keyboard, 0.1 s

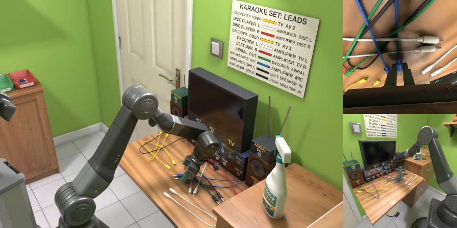R 51 998 1172, -43 90 9, -20 0 -98, 13. Base. Camera 1822, 0 49 87, 100 1 0

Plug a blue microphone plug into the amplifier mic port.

> d9 r1 s3 q1 x13
